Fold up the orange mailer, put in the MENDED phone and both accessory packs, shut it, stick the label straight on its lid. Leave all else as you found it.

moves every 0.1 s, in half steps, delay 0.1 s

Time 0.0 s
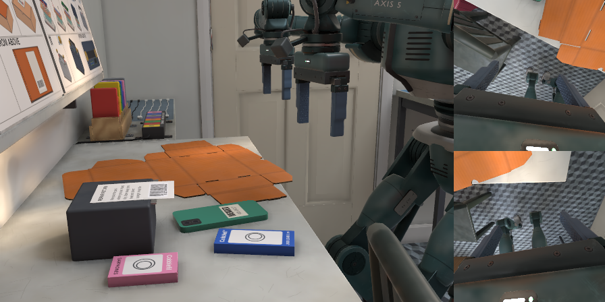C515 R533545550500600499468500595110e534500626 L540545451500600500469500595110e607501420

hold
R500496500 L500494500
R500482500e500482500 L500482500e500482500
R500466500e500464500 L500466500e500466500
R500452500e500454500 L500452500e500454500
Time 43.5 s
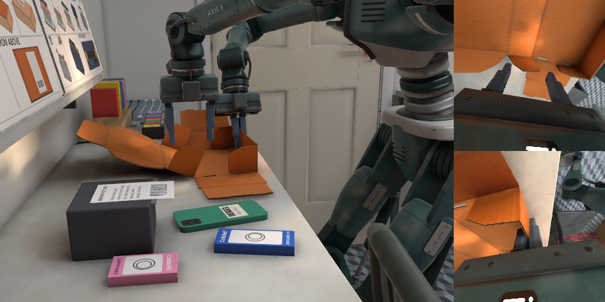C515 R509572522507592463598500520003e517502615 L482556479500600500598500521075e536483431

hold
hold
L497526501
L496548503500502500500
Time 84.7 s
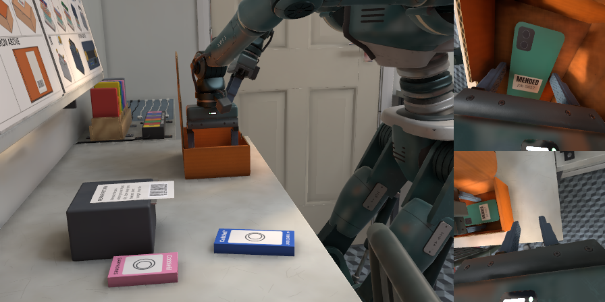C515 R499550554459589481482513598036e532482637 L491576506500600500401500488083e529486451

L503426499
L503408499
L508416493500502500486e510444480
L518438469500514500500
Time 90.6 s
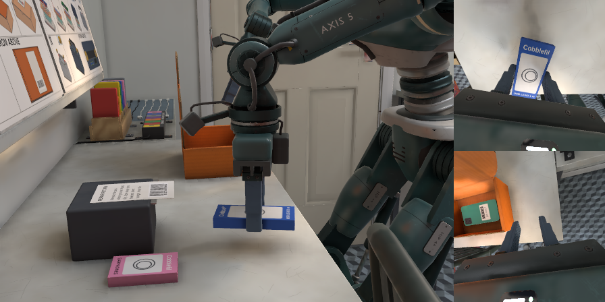C515 R499550554459589481482513598036e532482637 L509567402500600500514500599049e577482395

L490482584500492500500e477482511
L485476602500490500500
L488478601500490500500
L489482599500490500500
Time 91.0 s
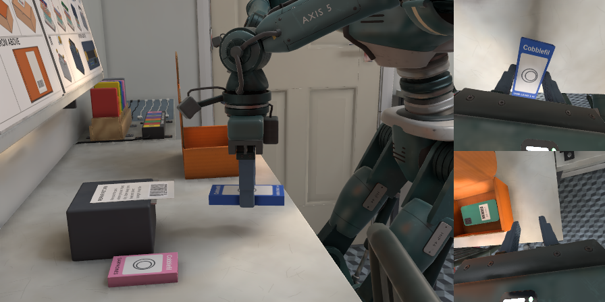C515 R499550554459589481482513598036e532482637 L506563419500600500508500600049e573479397

L486482600500488500500e454486526
L486480600500488500500e448482532
L486480600502488501500e449484535
L486482600502488501500e450488538
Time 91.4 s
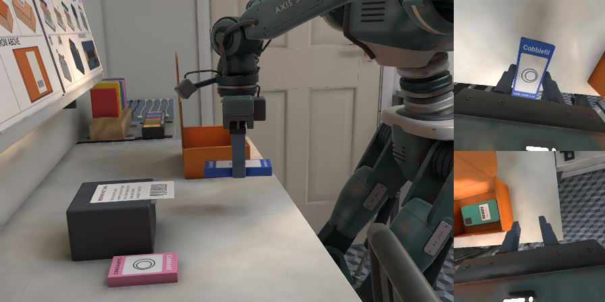C515 R499550554459589481482513598036e532482637 L504559440500600499500501600049e564476402

L486482600500490500500e447488543
L486482600500492500500e443490552
L485486602501492498500e447490554
L483488601503494499500e446496560
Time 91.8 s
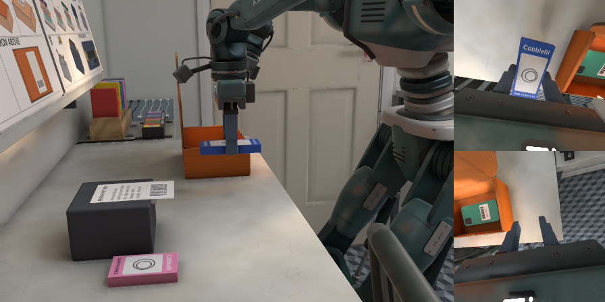C515 R499550554459589481482513598036e532482637 L500556462500600499492501600049e552474412

L482490600502494501500e448496564
L480494599e449498571
L480498599500498500500
L478502598
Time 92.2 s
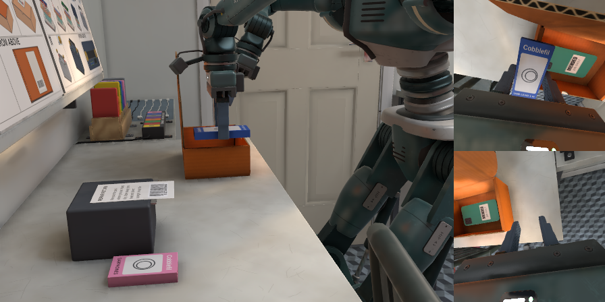C515 R499550554459589481482513598036e532482637 L496554483500600500489500599049e540473426

L478508594
L482530569
L486554542e480532546
L490568520e486536533
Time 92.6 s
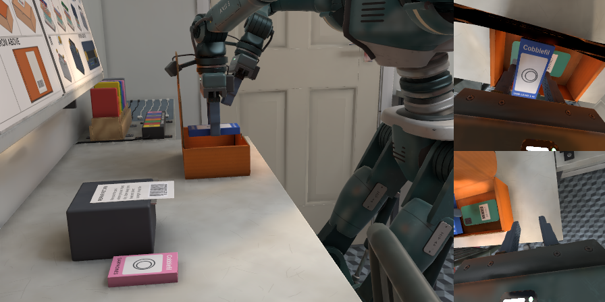C515 R499550554459589481482513598036e532482637 L492558501500600500488500599049e532477441

L493570510
L497558505
L499536502499500502515
L500518500
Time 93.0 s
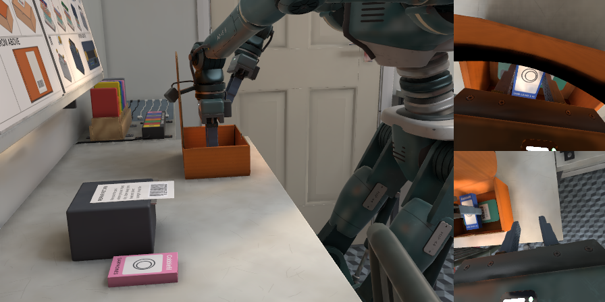C515 R499550554459589481482513598036e532482637 L491572503500600500488500599049e530485447

hold
hold
hold
hold
L503462499
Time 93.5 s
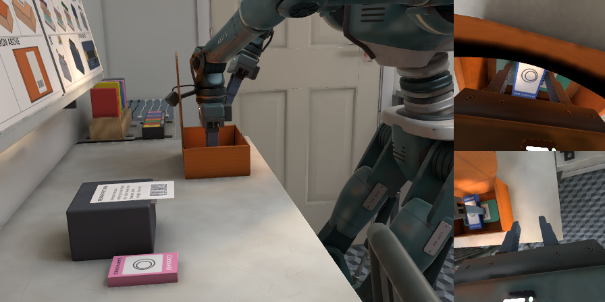C515 R499550554459589481482513598036e532482637 L491573503500600499488501599064e530486447

L503426499500500500504
L503414495e510444480
L506426483
L509452451500500500500
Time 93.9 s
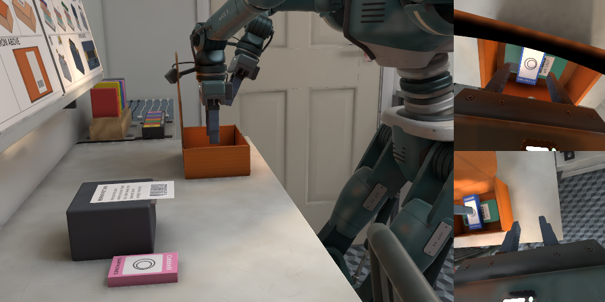C515 R499551554459589481482513598036e532482637 L492559502499600499488500599068e531479444

L511478419
L512494399499500502500e537488420
L509498395e543488423
L509500395501500503500e548492426
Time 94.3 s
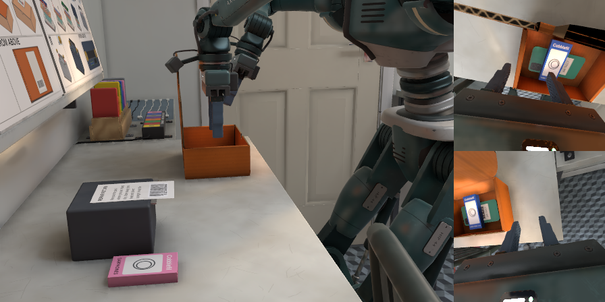C515 R499550554459589481482513598036e532482637 L494554484498600499488500599068e537474431

L510502394501500503500e554496426
L508500393498500504500
L508500394498500504500
L508502394498500504500
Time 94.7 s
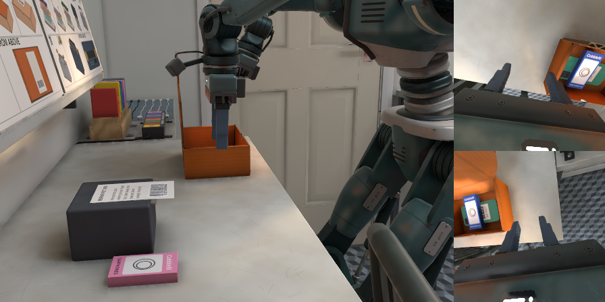C515 R499550554459589481482513598036e532482637 L496554462495600499488500599068e548473416

L506504394498500504500e555502451
L504506393498500504500
L501504394500500504500
L501506394499500506500
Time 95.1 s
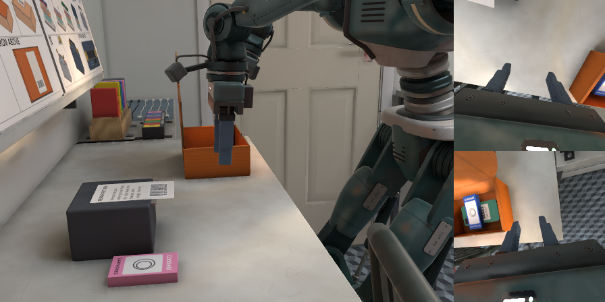C515 R499550554459589481482513598036e532482637 L497555439493600499488500599068e561474405

L499508394499500506500
L496510395499500506500e540512477
L494512394498500508500e533508483
L490512395497502510500
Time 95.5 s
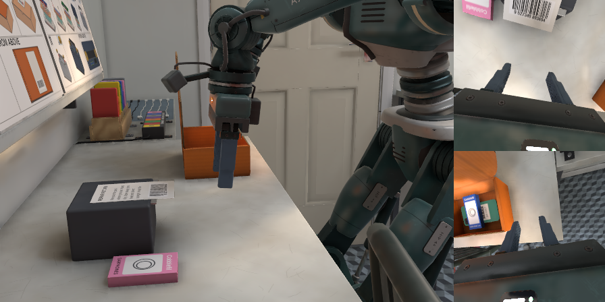C515 R499550554459589481482513598036e532482637 L497557416488599499489500599068e571477398

L486514397496502512500
L477516397498500513500
L465516404499500515500
L440516428497502519500
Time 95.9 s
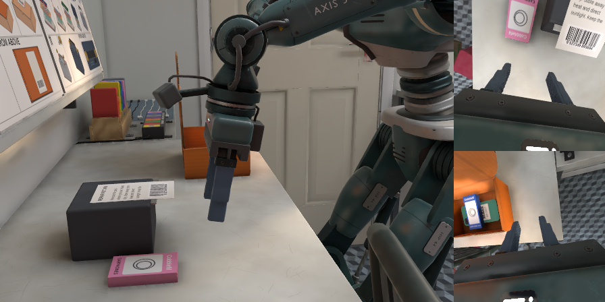C515 R499550554459589481482513598036e532482637 L492560391478598498490499599068e575482396

L425516454497502519500e455518523
L445510480498502513500
L478502496497500505500
hold
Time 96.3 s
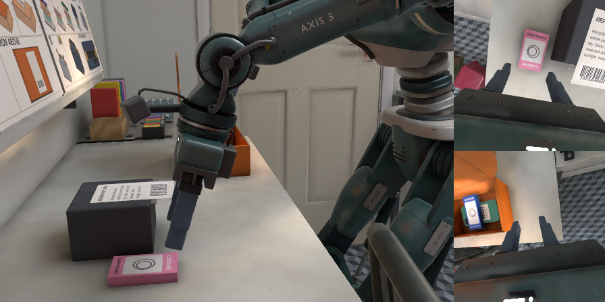C515 R499550554459589481482513598036e532482637 L482563385469595497491500600068e569485399

hold
hold
hold
L495522502
L487542503
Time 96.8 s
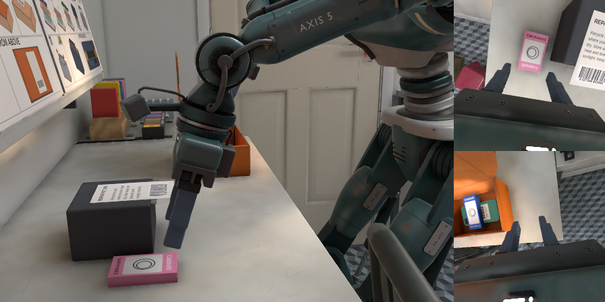C515 R499550554459589481482513598036e532482637 L482562385469595497490500600068e569485399

L486548502
L486542502
L488536501
L491532500
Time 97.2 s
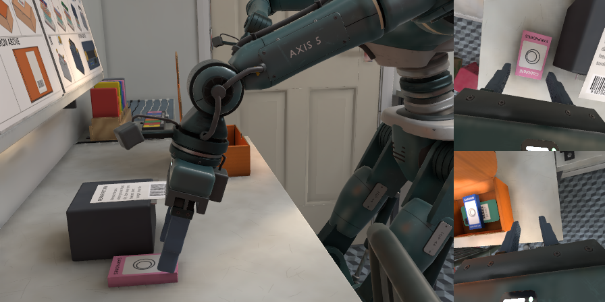C515 R499550554459589481482513598036e532482637 L479571386469595497490500600068e564490402

L494518499
hold
L500500500500500500483
hold
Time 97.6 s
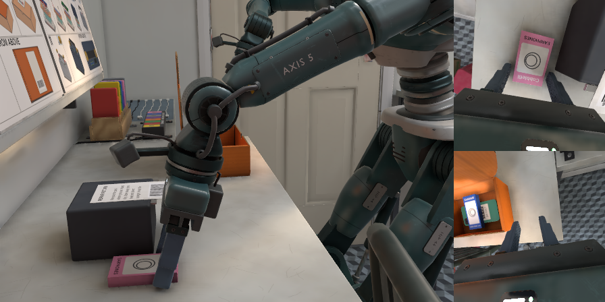C515 R499550554459589481482513598036e532482637 L478575386469595497490500600068e562493403

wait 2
L500500500500500500495
hold
L500496500
L505482498
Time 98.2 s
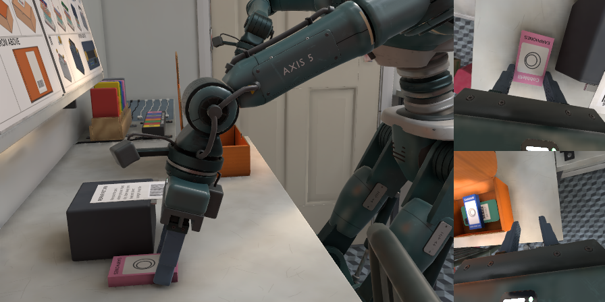C515 R499550554459589481482513598036e532482637 L478575386469595497490500600053e562493403

L513464497
L515456496
L514458498e521470486
L507474499
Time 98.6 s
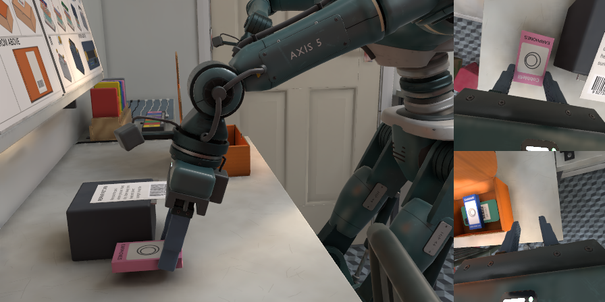C515 R499550554459589481482513598036e532482637 L480569385469595497490500600053e565489401

hold
hold
hold
L542488496
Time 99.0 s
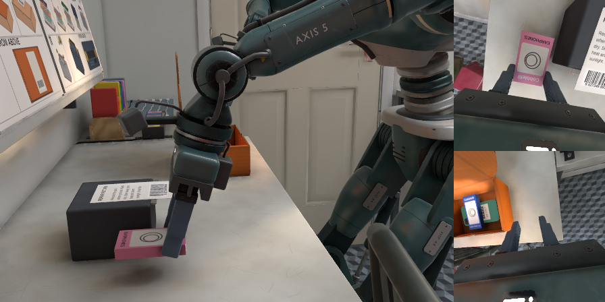C515 R499550554459589481482513598036e532482637 L481566385469595497490500600053e567487400

L584476497500498500500
L599472516
L588476548
L565480577
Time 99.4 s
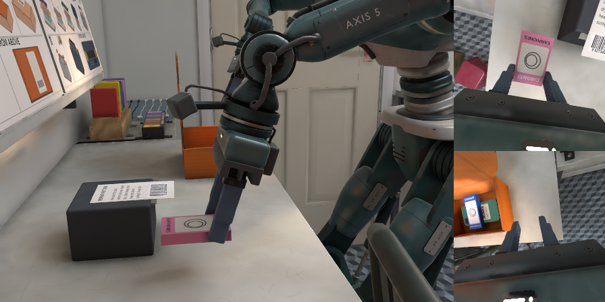C515 R499550554459589481482513598036e532482637 L499561389469595496490501599053e586483392

L548482593501498498500e539490493
L532484603e517488497
L521484606e497490501
L511484608502500501500e479490505
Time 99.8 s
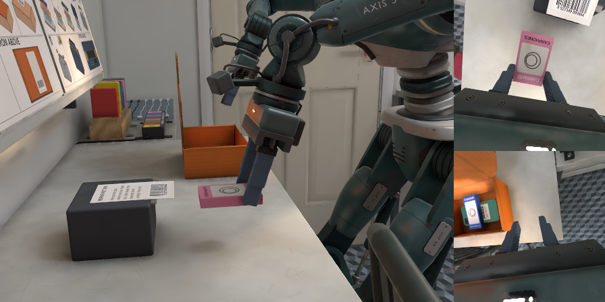C515 R499550554459589481482513598036e532482637 L506557410469595496489501599053e591481391

L505486607
L500488609
L498490608
L495490609
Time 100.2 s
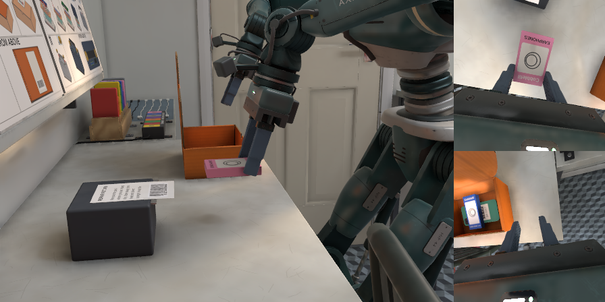C515 R499550554458589481482513598036e532482637 L506555433469595496488500599053e581479394

L492492607
L489494608501498498500e415484541
L489494608e413486549
L489496608500500500500e413488559
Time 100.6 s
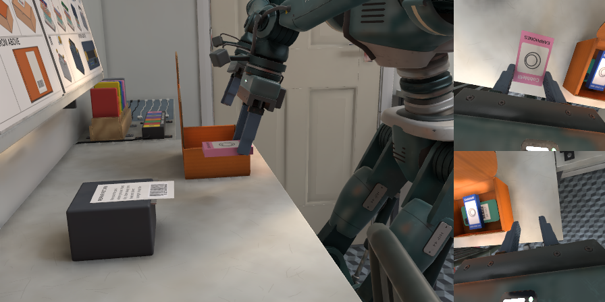C515 R499550554459589481482513598036e532482637 L504553453469595496488500599053e569477399

L487500607e417494564
L484500608e421498570
L484500608e426500577
L483500606
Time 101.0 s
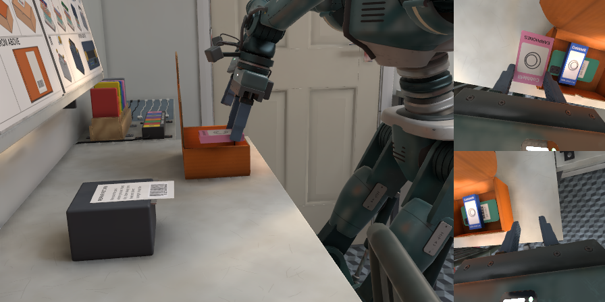C515 R499550554459589481482513598036e532482637 L501553477469595496488500599053e550475413

L482502605
L482512596
L484526581
L483548552e472530553
